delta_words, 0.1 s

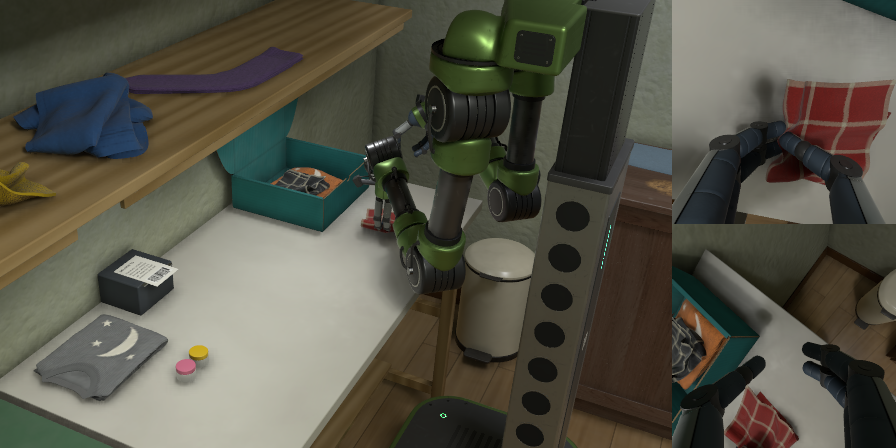R 223 913 2035, -33 91 24, 92 25 30, 40, tips 0 -29 145, 12 28 147, -12 28 147. L 152 1013 1786, 0 100 0, 26 0 96, 0, tips 0 4 141, 12 -6 145, -12 -7 144. Base. Camera 1040, 1 49 87, 100 -3 0

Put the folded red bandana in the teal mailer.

R right 0 open 1t500501500i500500500m500499500 L right 1 up 21 away 4 tipaway 4 tipright 1t500488493i500512494m500512494 B500500500
